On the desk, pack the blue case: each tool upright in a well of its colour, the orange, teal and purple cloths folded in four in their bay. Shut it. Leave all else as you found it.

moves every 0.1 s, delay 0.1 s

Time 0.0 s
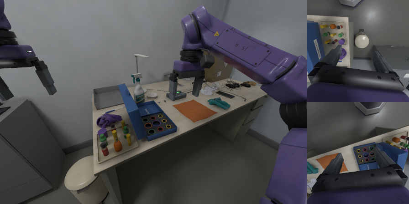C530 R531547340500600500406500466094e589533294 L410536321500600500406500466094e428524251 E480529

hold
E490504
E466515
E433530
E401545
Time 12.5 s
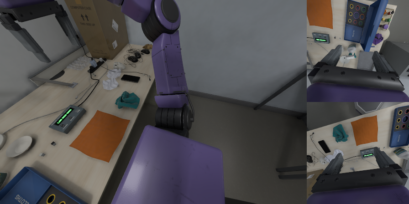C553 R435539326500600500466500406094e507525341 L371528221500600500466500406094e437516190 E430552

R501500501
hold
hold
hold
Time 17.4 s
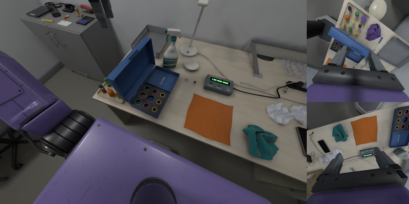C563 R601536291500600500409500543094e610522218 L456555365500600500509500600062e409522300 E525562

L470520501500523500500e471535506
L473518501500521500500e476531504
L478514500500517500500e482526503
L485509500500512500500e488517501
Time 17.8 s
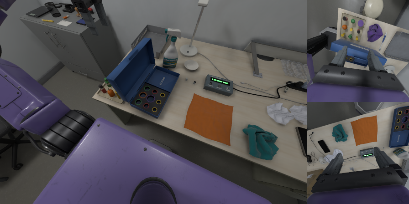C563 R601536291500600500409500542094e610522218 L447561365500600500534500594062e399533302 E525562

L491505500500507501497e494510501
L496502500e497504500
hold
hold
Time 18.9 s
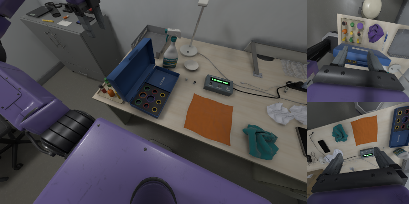C563 R601536291500600500409500542094e610522218 L444563365500600500542500591059e396538302 E525562

L493516494500515500500
L490520492500519500497
L489523491500522500500
L488525490500523500500
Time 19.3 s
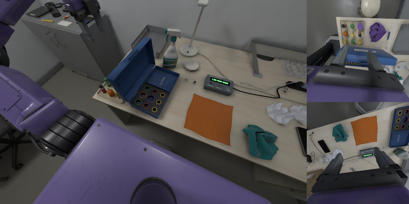C563 R601536291500600500409500542094e610522218 L441568363500600500555500584056e393543302 E525562

L488526490499524500500
L488526490499524500497
L488526491500524500500
L488526491500523500500
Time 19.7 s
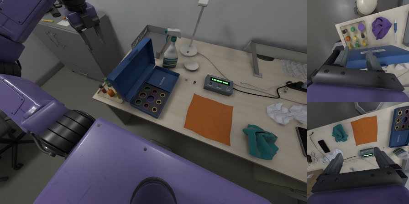C563 R601536291500600500409500542094e610522218 L438576360500600500575500566053e388556302 E525562

L488526490500524500500
L488525490500524500500
L489524491500522500500
L490522492500520500497
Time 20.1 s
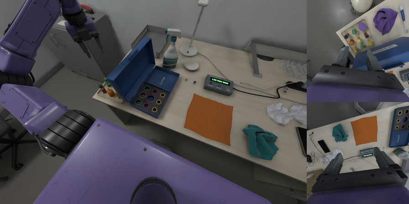C563 R601536291500600500409500542094e610522218 L434584357500600500590500544053e385569301 E525562

L490522492499520501496
L489522491500521501500e493515486
L488524490500522500500e493516483
L487525490500523500500e492516480
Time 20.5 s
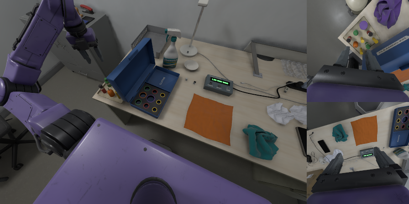C563 R601536291500600500409500542094e610522218 L430592354500600500598500522049e383577298 E525562

L487525490500524500497e493515480
L488525490500524500500e493513479
L488525491500524500500e493512478
L488525490500523500500
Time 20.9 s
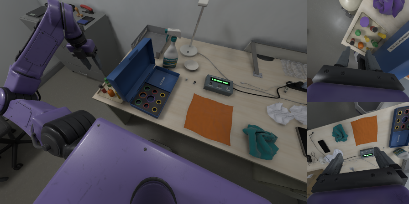C563 R601536291500600500409500542094e610522218 L426600351500600500600500496046e381582291 E525562

L488524491500521500500
L490521492500519500500
L493516494500514500497
L496510496500509500497
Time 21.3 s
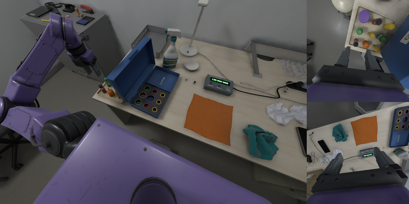C563 R601536291500600500409500542094e610522218 L422608348500600500596500471046e379586284 E525562

L498505498500505500500
hold
hold
hold
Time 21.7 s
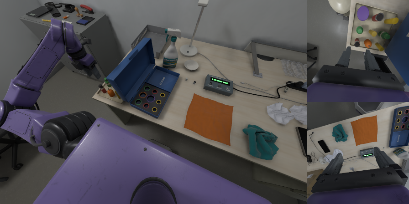C563 R601536291500600500409500542094e610522218 L421610347500600500593500463043e378587282 E525562

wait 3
R500498500
R500495500e500495500 Le500498500
R500492500e500492500 Le501496499
R500489500e501488500 L500501500e501494497
R500486500e501486500 Le501492496
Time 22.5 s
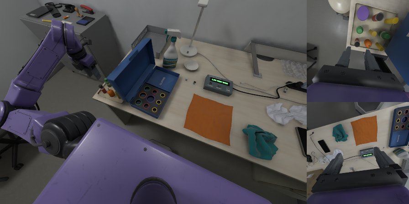C563 R601536291500600500409500543094e610522218 L421611347500600500593500463043e378588282 E525562

R500483500e501483500 Le501490496
R500481500e500481500 Le501489495
R500478500e500478500 Le501488494
R500476499e500476500 Le501486494
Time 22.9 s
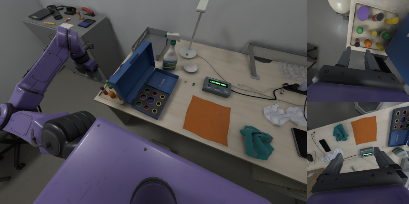C563 R601536291500600500409500542094e610522218 L421617348500600500593500463043e379590281 E525562

R500474499e500474500 Le502485494
R500473500e500473500 Le502484494
R500472500e500472500 Le502484494
R500471500e499471500 Le502483494
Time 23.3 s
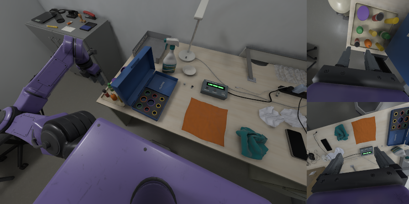C563 R601536291500600500409500543094e610522218 L421625348500600500593500463043e379593279 E525562

R500471500e499471500 Le502483494
R500470500e499471500 Le503483494
R500471500e499471500 Le503483494
R500471500e500472500 Le503483495
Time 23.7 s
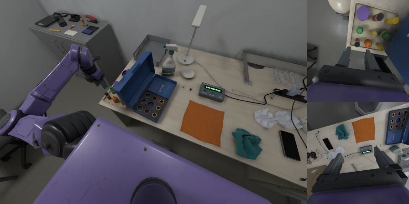C563 R601535291500600500409500543094e610521218 L421634347500600500593500463043e380597277 E525562

R500473500e501473500 Le503482495
R500474500e502474500 Le503482495
R500476500e503475499 Le503482496
R501479500e502478499 L500499500e503484496
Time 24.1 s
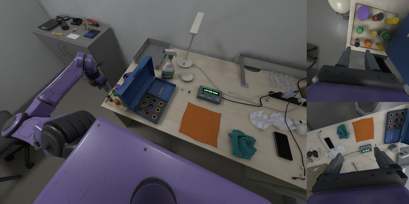C563 R601535291500600500409500543094e610521218 L421643348500600500593500463043e381600275 E525562

R501481500e501481500 Le503487497
R500484500e501484500 Le502489498
R500487500e500487500 Le502491498
R500490500e500490500 L500499500
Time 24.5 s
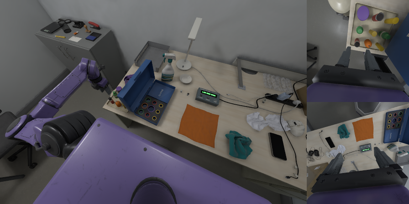C563 R601536291500600500409500542094e610522218 L421650348500600500593500463043e382602274 E525562

R500493499e500493500
hold
hold
R500499500
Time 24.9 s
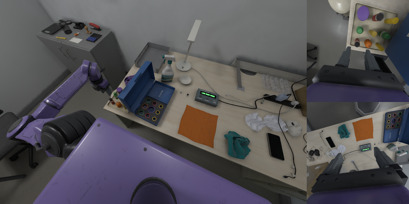C563 R601536291500600500409500543094e610522218 L421653348500600500593500463043e382603273 E525562

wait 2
L500501500
L500503499
L499511498
L498520497500500501500
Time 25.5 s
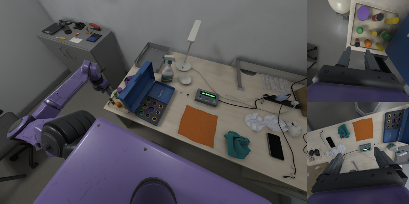C563 R601536291500600500409500542094e610522218 L421653348500600500593500463043e382603273 E525562

L498532496
L498540496
L498543496e508516493
L498543497e509517493
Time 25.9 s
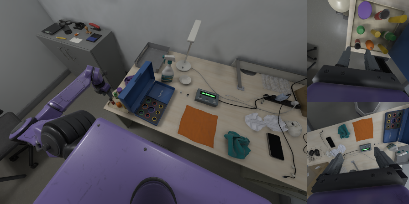C563 R601536291500600500409500542094e610522218 L421662346500600500593500463043e383606272 E525562

L499539498500500500500e509516495
L500536499e509514497
L500529499e507512498
L501523500
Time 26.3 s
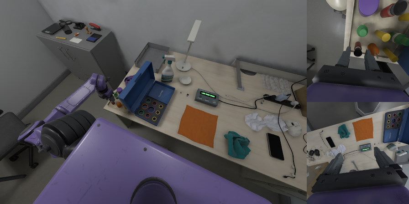C563 R601536291500600500409500542094e610522218 L420675346499600500593500463043e386611270 E525562

L500515500
L500509500
hold
hold
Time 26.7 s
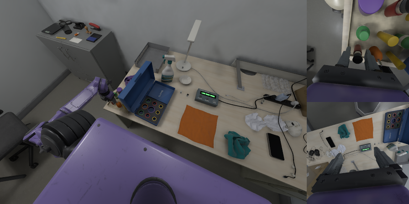C563 R601536291500600500409500542094e610522218 L420681346500600500593500463043e387613270 E525562

hold
hold
L500499500500500500496
hold
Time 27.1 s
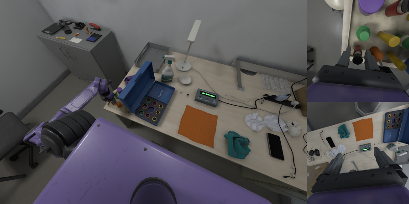C563 R601536291500600500409500542094e610522218 L420682346500600500593500463042e387614270 E525562

L500500500500500500496
L500500500
L500500500500500500496
hold
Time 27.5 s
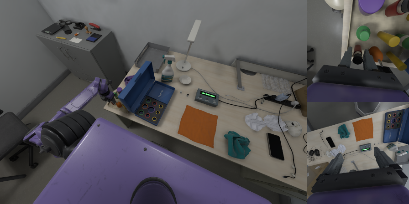C563 R601536291500600500409500542094e610522218 L420682346500600500593500463031e387614270 E525562

L500500500500500500496
hold
L500500500500500500496
hold
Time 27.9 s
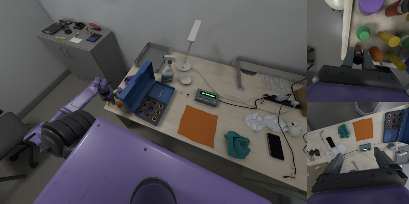C563 R601536291500600500409500542094e610522218 L420682346500600500593500463024e387614270 E525562

L500500500500500500496
hold
L500500500500500500496
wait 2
L500498500
L500496500
L500488500
L500480500
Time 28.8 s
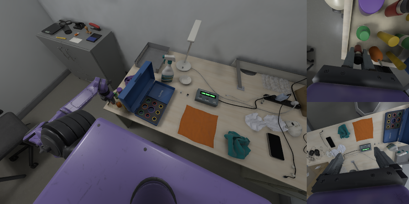C563 R601536291500600500409500542094e610522218 L420681346500600500593500463024e387613270 E525562

L500468500
L501459500
L501453499e491484502
L501449500
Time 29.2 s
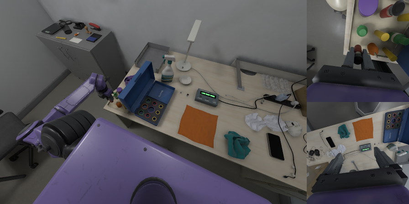C563 R601536291500600500409500542094e610522218 L420671346500600500593500463024e385610270 E525562

L502444500
L504441501
L506438501
L507436501
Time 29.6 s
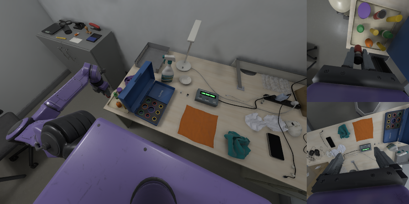C563 R601536291500600500409500542094e610522218 L421653346500600500593500463024e382604271 E525562

L507435501
L507435501
L508436501
L510439500
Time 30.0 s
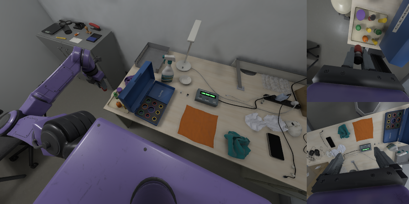C563 R601536291500600500409500542094e610522218 L423632346500600500593500463024e380596276 E525562

L517447496500501500500
L526458492
L538473485500502499500
L548485480500503499500
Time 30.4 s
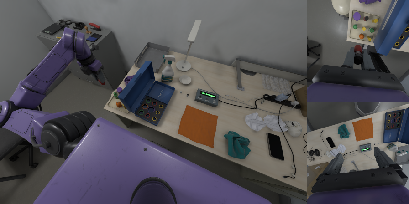C563 R601536291500600500409500542094e610522218 L429615345500600500593501463024e379589283 E525562

L555494476
L558498474500503500500
L560500473500503500500
L560500473500503499500
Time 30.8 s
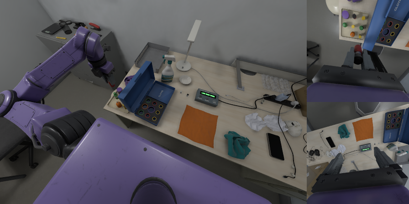C563 R601536291500600500409500542094e610522218 L446612337499600500591501460024e381585291 E525562

L560500473500503499500
L560500473499503499500
L560501473
L559504473499502498500
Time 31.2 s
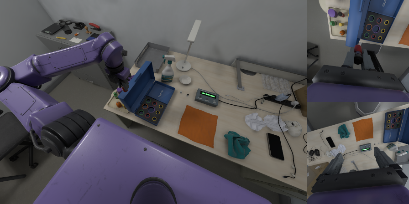C563 R601536291500600500409500542094e610522218 L466612329498600501590502456024e386570302 E525562

L553512475499502498500
L546522479
L534537484
L524549489
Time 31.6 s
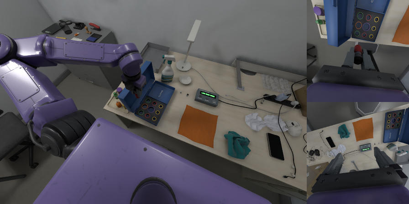C563 R601536291500600500409500542094e610522218 L482617321498600500589502454024e398552313 E525562

L517558492
L513562494
L511564495
L510563495
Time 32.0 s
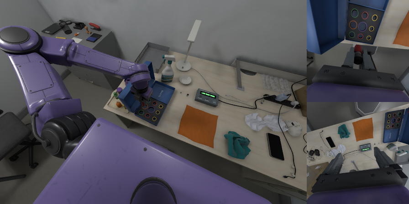C563 R601536291500600500409500542094e610522218 L488635318499600500589501454024e408551321 E525562

L508555495
L507545496
L505531498
L502518499
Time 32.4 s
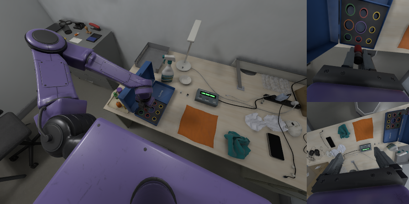C563 R601536291500600500409500542094e610522218 L490652317499600500589500454024e417557328 E525562

L501508500
hold
L500501500500501500500
hold
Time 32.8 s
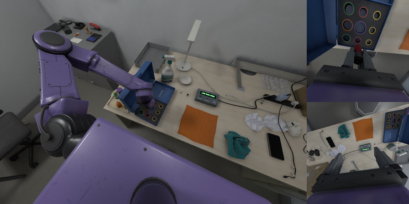C563 R601536291500600500409500542094e610522218 L491655317500600500589500454024e419559330 E525562

hold
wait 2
L500502499
L500507499
L500514500
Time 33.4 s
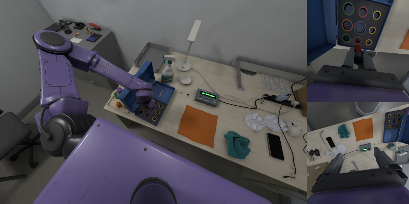C563 R601536291500600500409500542094e610522218 L491655317500600500588500453024e419559330 E525562

L500523500
L500530500
L499535500
L499536500
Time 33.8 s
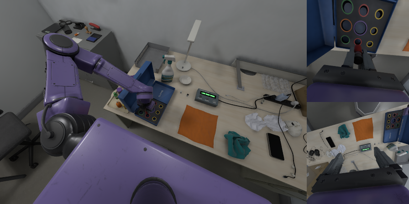C563 R601536291500600500409500542094e610522218 L491663317500600500588500453024e422561331 E525562

L499532500
L500525500
L500516500
L500509500
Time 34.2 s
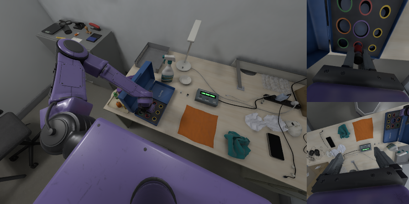C563 R601536291500600500409500542094e610522218 L491673317500600500588500453024e425567333 E525562

hold
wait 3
L500500500
L500501500
L500504500
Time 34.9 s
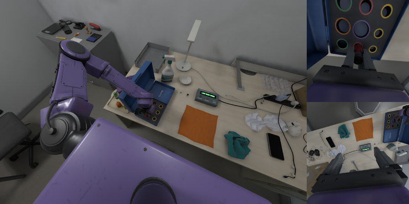C563 R601536291500600500409500542094e610522218 L491675317500600500588500453024e426568334 E525562

L500507500
L500512500
L500515500
L500515499
